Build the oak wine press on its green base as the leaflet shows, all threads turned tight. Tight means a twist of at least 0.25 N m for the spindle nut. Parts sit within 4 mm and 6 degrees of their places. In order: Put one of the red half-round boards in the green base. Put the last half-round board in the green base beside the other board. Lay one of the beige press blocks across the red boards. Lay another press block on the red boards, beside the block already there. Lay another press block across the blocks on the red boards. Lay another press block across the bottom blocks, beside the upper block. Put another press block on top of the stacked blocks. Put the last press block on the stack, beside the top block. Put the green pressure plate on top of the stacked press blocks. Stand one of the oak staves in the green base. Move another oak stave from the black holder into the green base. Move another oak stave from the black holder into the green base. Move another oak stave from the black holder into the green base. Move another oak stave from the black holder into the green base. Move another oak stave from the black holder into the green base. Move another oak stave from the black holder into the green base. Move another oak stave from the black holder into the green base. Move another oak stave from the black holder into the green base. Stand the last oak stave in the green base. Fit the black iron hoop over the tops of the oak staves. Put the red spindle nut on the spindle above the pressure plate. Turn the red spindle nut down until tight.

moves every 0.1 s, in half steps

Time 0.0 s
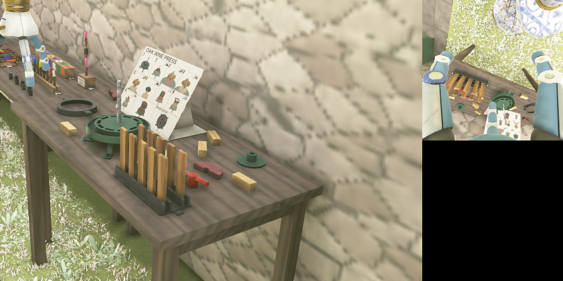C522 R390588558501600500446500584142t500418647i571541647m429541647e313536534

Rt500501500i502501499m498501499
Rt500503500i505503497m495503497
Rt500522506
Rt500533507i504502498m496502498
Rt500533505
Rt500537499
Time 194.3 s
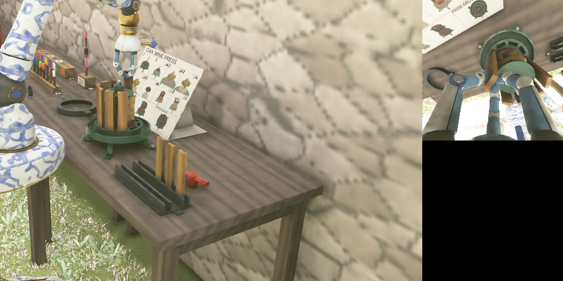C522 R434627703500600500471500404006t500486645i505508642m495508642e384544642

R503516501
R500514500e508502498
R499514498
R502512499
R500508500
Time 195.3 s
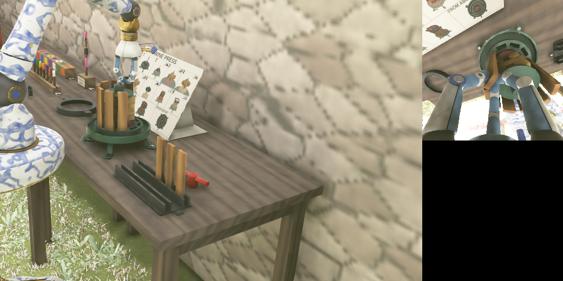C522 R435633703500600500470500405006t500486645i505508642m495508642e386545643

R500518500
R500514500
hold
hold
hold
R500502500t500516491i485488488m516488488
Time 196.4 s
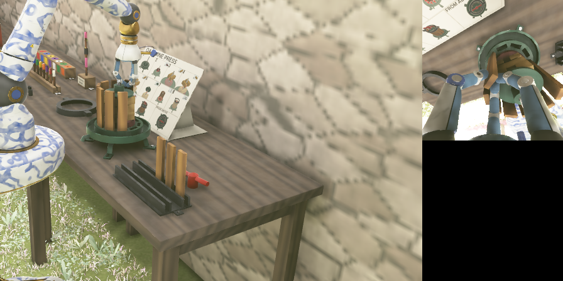C522 R435635703500600500470500405012t500482646i507509643m493509643e386545643

R507462496t500491500i510504502m490504502
R515446489500496500500t500485501i517507503m483507503
R534448468500472500500i517506503m483506503
R551464448500448500500i512504502m488504502
R557480434500436500500m493502501
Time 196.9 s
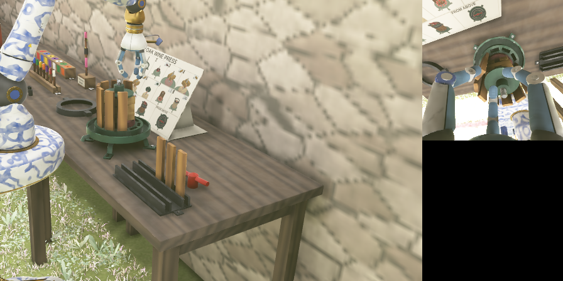C522 R442623696500600501490500400045t500468646i525515646m475516646e386544639

R553490429500434500500i503501501
R547498422500432500500
R546504418500432500500
R541508416500434500500i501500500
R536510415500434500500
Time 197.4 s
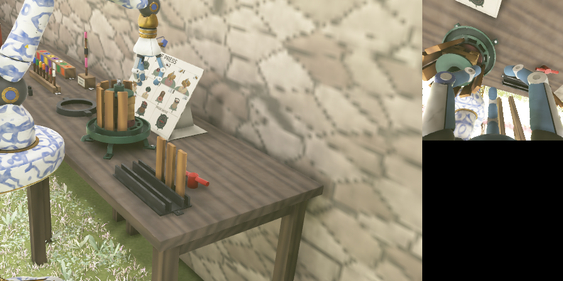C522 R455623675500600501551501414049t500467646i528516647m472517646e389542631

R534514414499434498500
R531516411499434498500
R529518411500434500500
R528518409500434500500
R528520409500436500500
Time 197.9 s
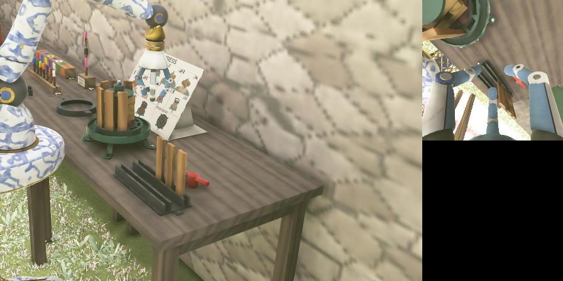C522 R463628650500600501592500460050t500467646i528516646m472517646e390542623

R526522410500436500500
R524524409499436498500
R525524408499436498500
R526524410498436501500
R527524412498436501500
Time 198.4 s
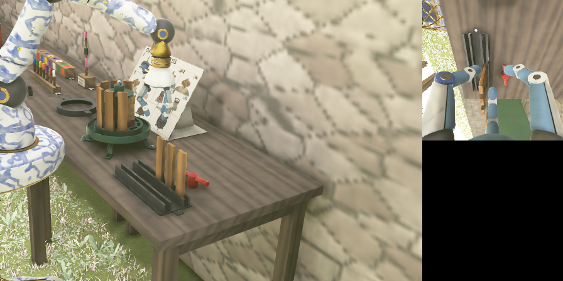C522 R470634625500600501598500520050t500467646i528516646m472517646e395543615

R526524416499436498500e523512461
R523526426499442498500
R517524446500460500500
R512518471500478500500
R507510487499490498500
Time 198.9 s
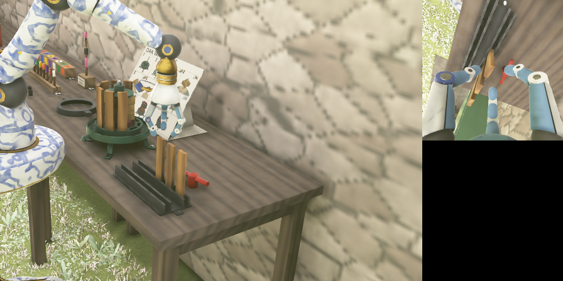C522 R476641608499600501581500559050t500467646i528516646m472517646e401547607

hold
hold
hold
hold
hold
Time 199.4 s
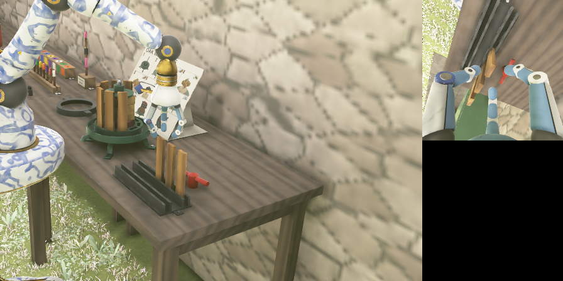C522 R476641608500600500580500560050t500467646i528516646m472517646e401547607

R496508501t500505500i495497500m504497500
R494518502498500501500t500511500i491495500m509494500
R496528501t500512500i490494500m510494500
R496536501t500512500i490494500m510494500
R498528501t500511500i489494500m511494500
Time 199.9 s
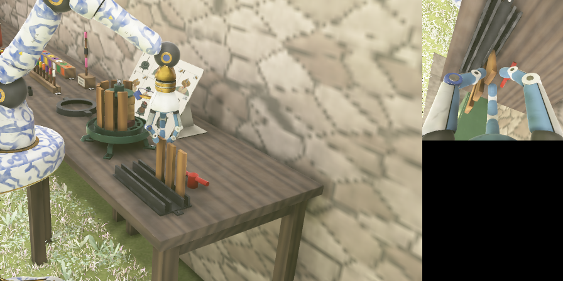C522 R475647608500600500580500560026t500480647i519511647m481511647e403548607

R500514500t500504499i494497498m506497498
Rt500514492i482489488m519489488
Rt500526483i471482475m529482475
Rt500532478i469479471m531479471
Rt500531478i476480477m524480477
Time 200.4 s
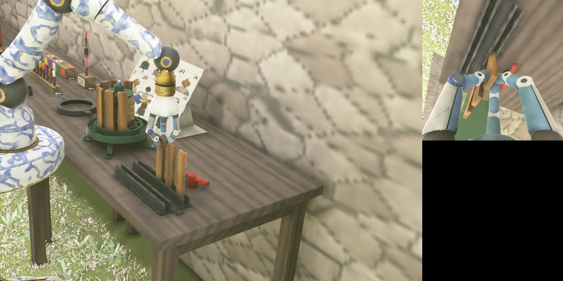C522 R475649608500600500580500560006t500485645i505507642m495507642e403548607

R500490500t500531479i473480474m527480474
R500476500t500530479m527480473
R499456498i473480473
R500444500
R500454500501500502500
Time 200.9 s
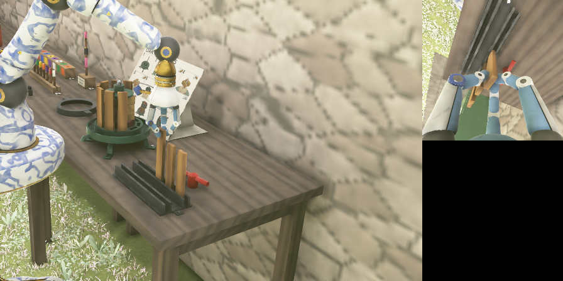C522 R475640608500600500580500560006t500485645i505507642m495507642e400546608

R500470500
R500484500
R500494500
hold
hold
hold
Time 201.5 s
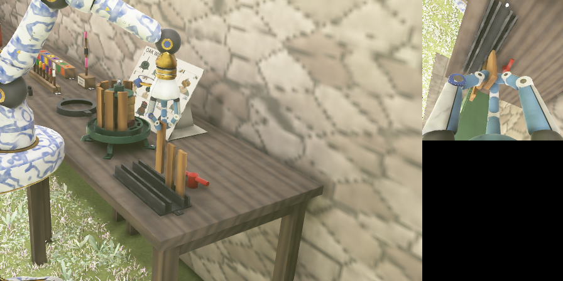C522 R475636608499600500580501560006t500485645i505507642m495507642e399546608

R497494509500494500500
R492486521500484500500
R487484540500464500500
R481484554500444500500
R479484565500432500500
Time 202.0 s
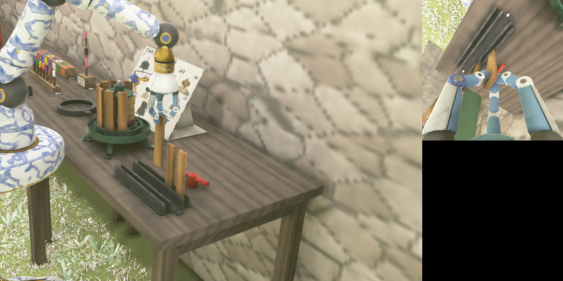C522 R472633616500600499561501579006t500485645i505507642m495507642e396544610

R479484572503428501500
R480486576503428501500
R480488577502428499500
R480488577502428499500
R480488576503430501500
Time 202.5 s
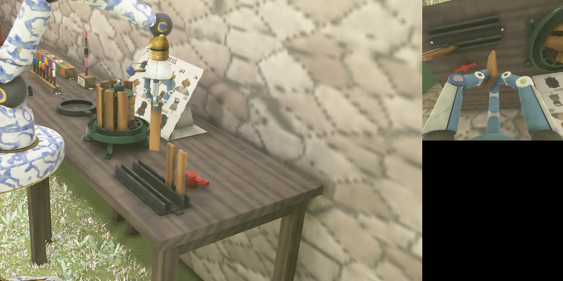C522 R467630637500600500496500600006t500485645i505507642m495507642e393542614

R480488576501430502500
R480490576502428499500
R480490576502428499500
R477490574502428499500
R477490574503428501500
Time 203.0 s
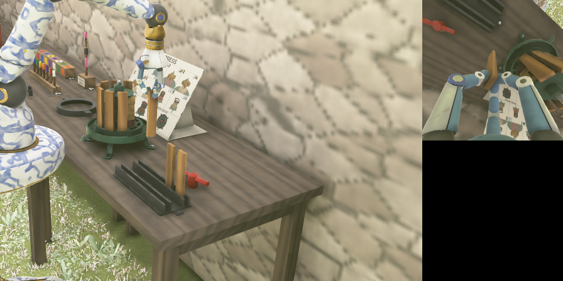C522 R461627658500600500434500575006t500485645i505507642m495507642e394543617

R477492574503428501500e517508507
R477492572502428499500e518510509
R474492571502428499500e516510512
R472492570502428499500
R471494568502428499500
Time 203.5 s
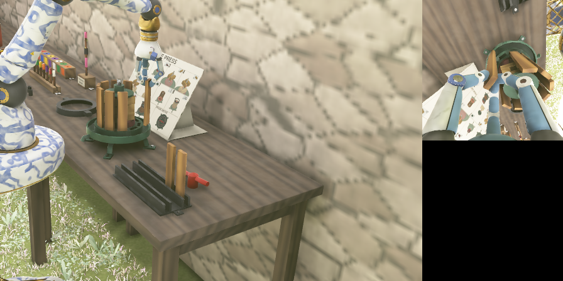C522 R454625678499600500401499515006t500485645i505507642m495507642e399545621

R470496564502428499500
R469498562502428499500
R467500556503428501500
R469504548503434501500
R475508533502454499500
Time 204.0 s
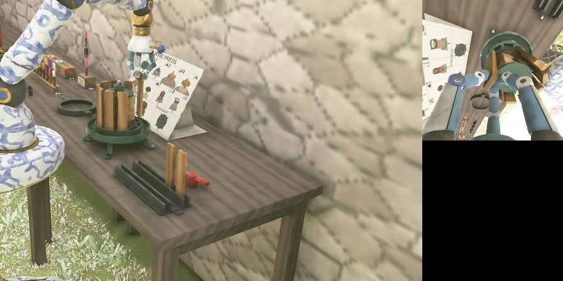C522 R445625694499600501414499450006t500485645i505507642m495507642e404549626

R483508518502474499500
R492504507502488499500
R498502501
hold
hold
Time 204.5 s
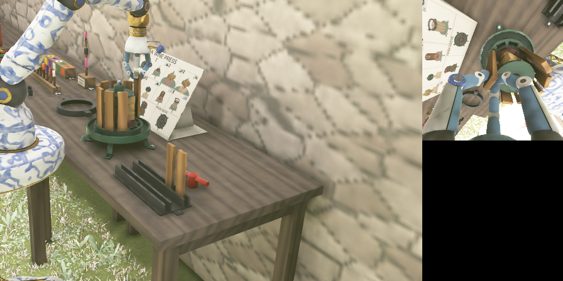C522 R443626697499600501420500439006t500485645i505507642m495507642e404549626

R499508498
R499516498
R499516498
R500514500
R500514500
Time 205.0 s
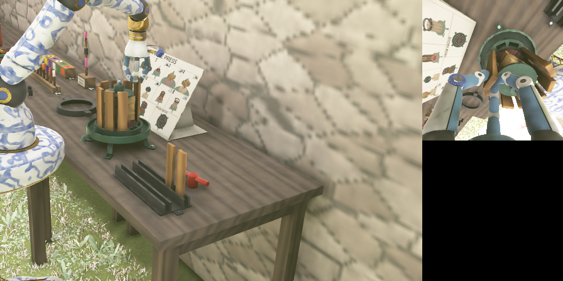C522 R443630696499600501420500440006t500485645i505507642m495507642e405550626

R500512500
R500506500
hold
hold
R500510500
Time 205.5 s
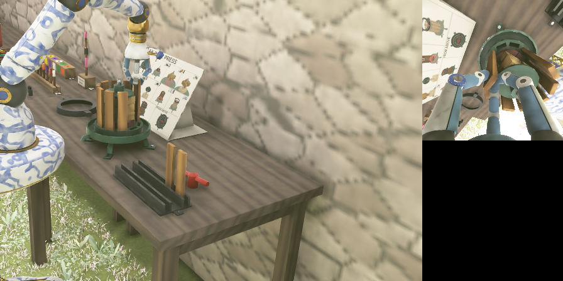C522 R443632696499600501420500440006t500485645i505507642m495507642e405550626

R500518500
R500518500
R500514500
R499508498
hold
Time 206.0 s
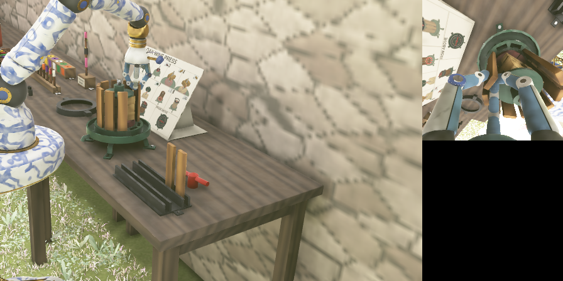C522 R443636696499600501420500440006t500485645i505507642m495507642e406551627

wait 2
R500502500t500516491i485489488m515489488
Rt500501500i499500500m501500500
R500500500t500499500i501500500m499500500
R500496500t500499500i501501500m499500500
R500490500t500499499i501500499m499500499
R501482497t500498499i502501499m498501499
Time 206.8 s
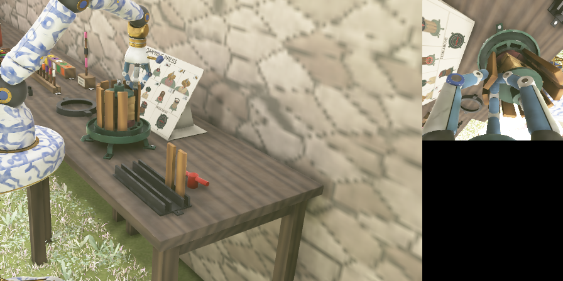C522 R443635696499600501420500440011t500482646i507509643m493509643e406551626

R504466486498502501500t500491500i511504502m490504502
R512456471498508501500t500483501i518507504m483507504
R520470450500534500500t500488501i517507503m483507503
R526490431500560500500i512504502m488505502
R530502421498572501500i506502501
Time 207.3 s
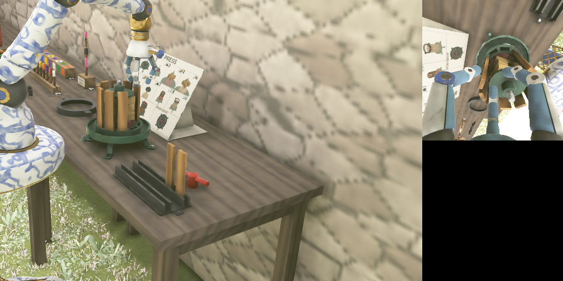C522 R447628686500600501408500461046t500467646i525516646m475516646e400546621

R532506421498574501500i503501501m497501501
R530506423498574501500
R530506423498574501500
R532508421498574501500m499500500
R532508423498574501500
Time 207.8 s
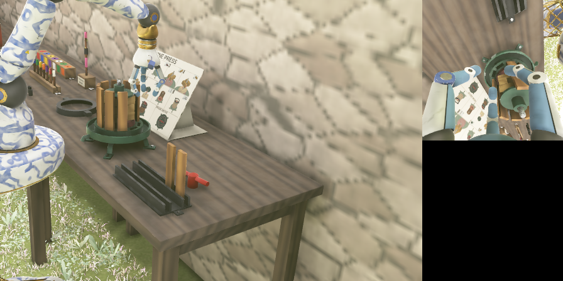C522 R456629664500600501405499531049t500467646i528516647m472517647e394543616

R530508423498574501500
R530510423498574501500
R530510423498574501500
R530508423498574501500
R532508423497574499500
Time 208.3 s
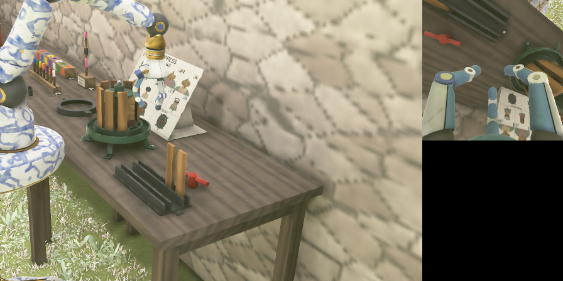C522 R464632643499600501449499586050t500467646i528516647m471517647e394543613

R533510425497574499500
R531510425498574501500
R532510423500574500500
R532510423500572500500
R530512423498574501500
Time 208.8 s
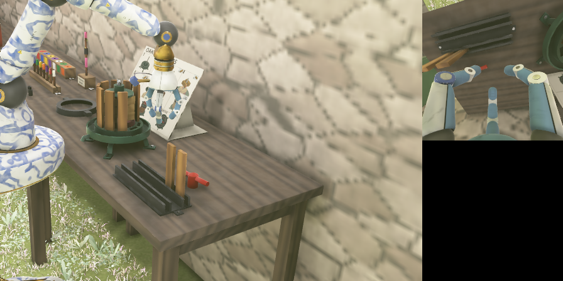C522 R473635621499600501517499599050t500467646i528516647m471517647e398545609

R532512423498574501500e523514480
R533514425497572499500e524516478
R531516425497570499500
R527516433498566501500
R521516447500542500500
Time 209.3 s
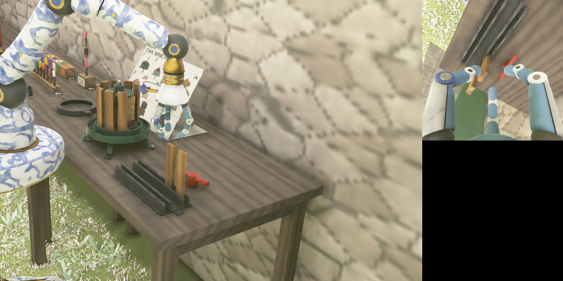C522 R481639601499600500575500566050t500467646i528516647m471517647e405550604

R516516464499518498500
R507510481
R501502496
hold
hold
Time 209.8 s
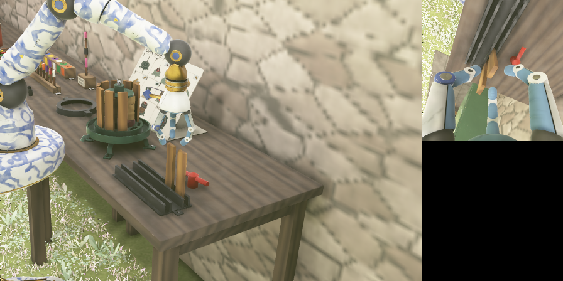C522 R483641596500600500580500560050t500467646i528516647m471517647e407551602

hold
hold
hold
R501500502
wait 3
R501508502t500505500i495497500m505497500
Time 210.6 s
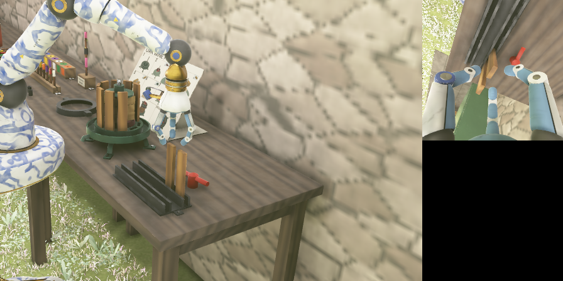C522 R483641596500600500580500560049t500467646i528516647m471517647e407551603

R501518502t500510500i490494500m510494500
R501530502t500511500i490494500m511494500
R501536502t500511500i489494500m511494500
R501528502t500511500i490494500m510494500
R498514501t500504498i494496497m506496497
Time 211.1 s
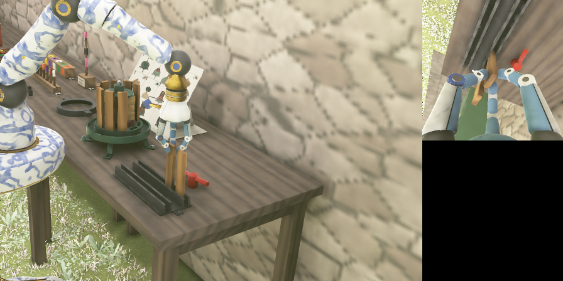C522 R484649597500600500580500560017t500483647i514509647m486509647e409553602

R500504500t500514493i481489488m519489488
Rt500525484i470482475m530482475
R500500500t500532479i469480471m531480471
R500498500t500531478i475481475m525481475
R500488500t500530479i472480472m528481472
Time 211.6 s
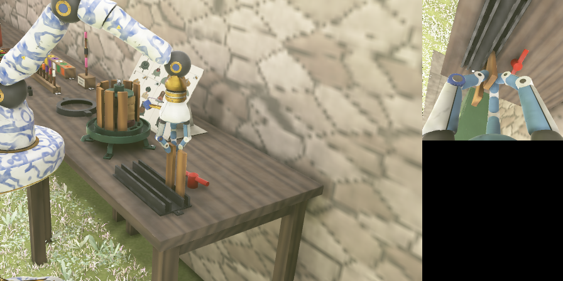C522 R484649597500600500580500560006t500485645i505507642m495507642e410553602

R500476500t500530480i472480472m528480472
R500458500
R500446500
R500452500
R500468500
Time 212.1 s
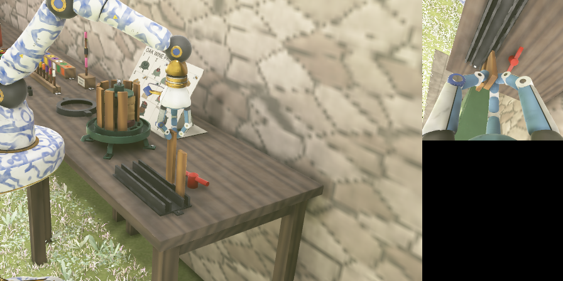C522 R484638597500600500580500560006t500485645i505507642m495507642e406551603

R500484500
hold
hold
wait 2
R495492512498494501500
R490484528498486501500
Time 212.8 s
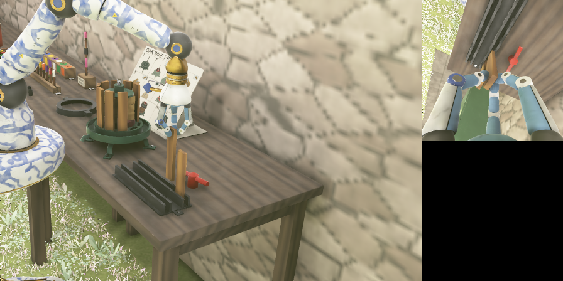C522 R483636598500600500579500562006t500485645i505507642m495507642e406550604

R481482552500466500500
R474482569503444501500
R471482581501434502500
R471484587500430500500
R469486587500430500500
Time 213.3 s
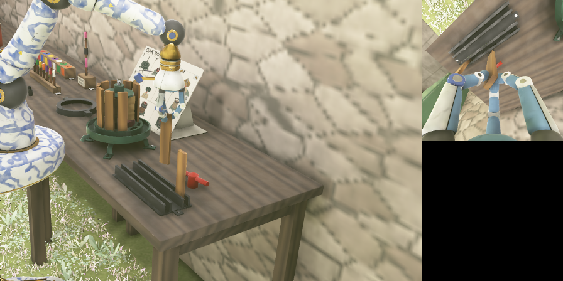C522 R477631617500600499539501592006t500485645i505507642m495507642e399546609

R469488587503428501500
R471488587503428501500
R469488587501430502500
R467488588501430502500
R466488586503428501500
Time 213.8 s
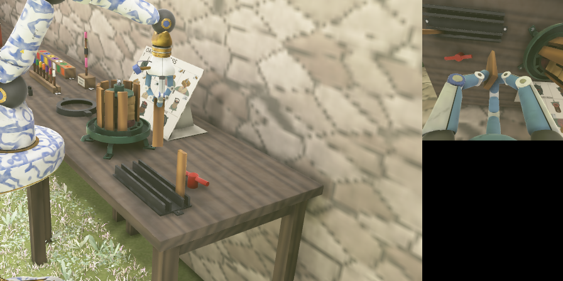C522 R468628641499600499472501596006t500485645i505507642m495507642e395543614

R466490586502428499500
R466490586500430500500
R466492584501430502500
R463492583503430501500
R461492584503428501500e510504512
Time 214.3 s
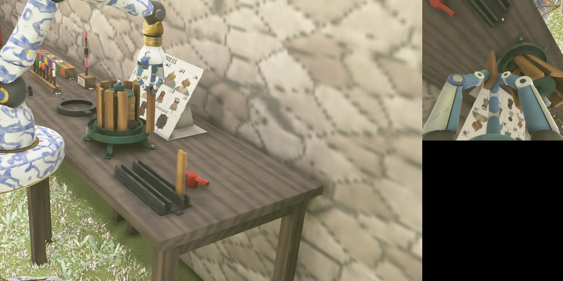C522 R458626665499600499418500557006t500485645i505507642m495507642e395543619

R459494584503428501500e514508512
R460498580503432501500e514508517
R460500571500438500500e512508517
R466504553500458500500
R479508534503480501500
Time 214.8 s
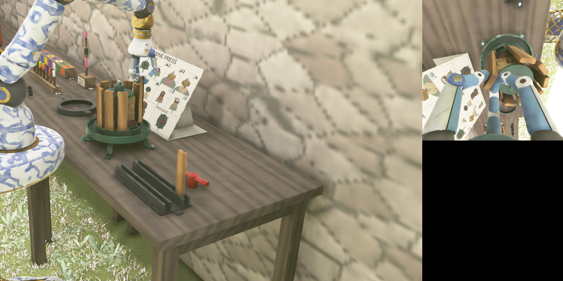C522 R448626685500600499400500502006t500485645i505507642m495507642e399546623

R490506516503492501500
R497502503
hold
hold
hold
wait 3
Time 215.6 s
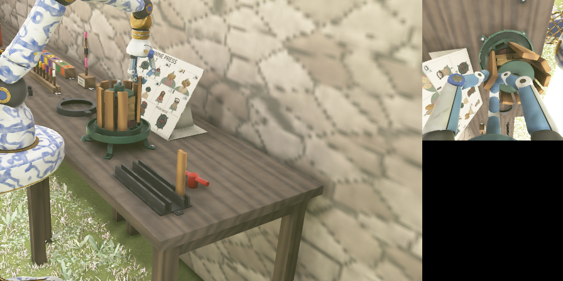C522 R446626687499600500400499499006t500485645i505507642m495507642e399546624

hold
R501508497
R501514497
R502516499
R500514500
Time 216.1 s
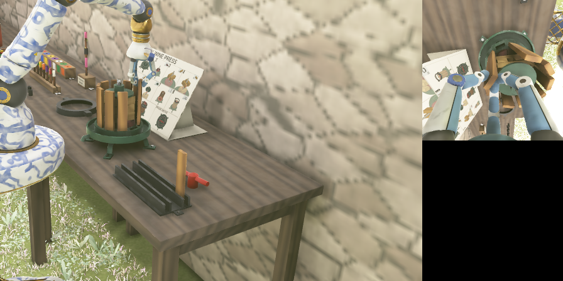C522 R447629686499600500400499499006t500485645i505507642m495507642e400546624

R500512500
R499512498
hold
hold
hold
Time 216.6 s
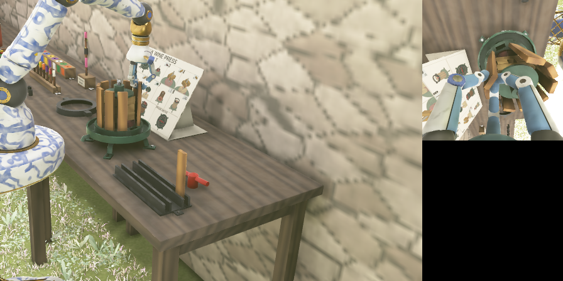C522 R447631686499600500400499499006t500485645i505507642m495507642e400547624

R500510500
R500518500
R500518500
R500514500
R500508500
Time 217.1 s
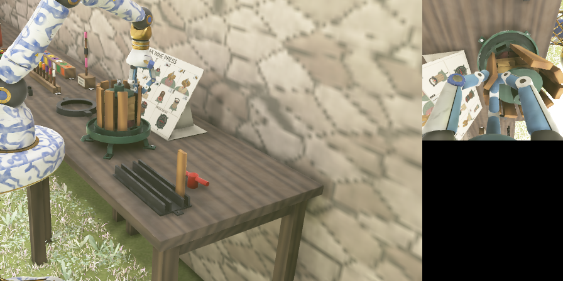C522 R447635686499600500400499499006t500485645i505507642m495507642e402547624

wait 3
R500502500t500516491i484489488m516489488
Rt500499500i499500500m501500500
R500500500i501500500m499500500
R500496500t500499500i501501500m499501500
R500490500t500499499i501501499m499501499
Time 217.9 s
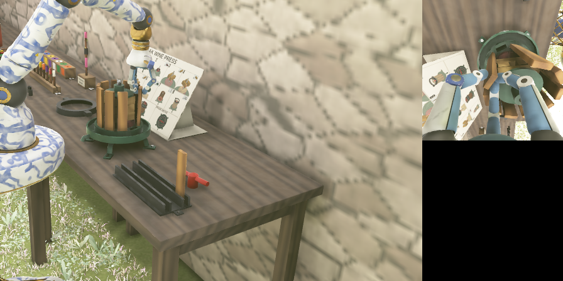C522 R447635686499600500400499499011t500482646i507508643m493508643e402547624

R499482498t500498499i502501499m498501499
R503464491t500491501i511505502m489504502
R511452476500506500500t500484501i518507503m482507503
R523460447499528498500t500488501i517507503m483507503
R535476424500550500500i512504502m489505502
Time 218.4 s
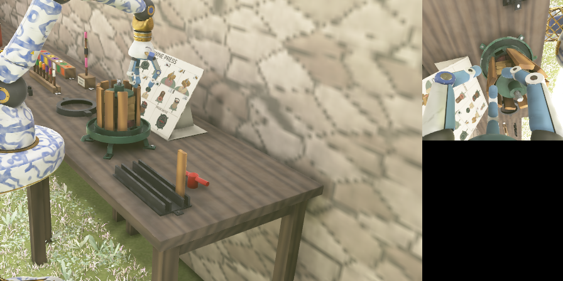C522 R450626678500600500401500513044t500467646i524515646m476515645e397544621

R539488412498560501500i506502501m494502501
R541496410498564501500
R539502412500564500500
R539504412498564501500
R541506411497566499500
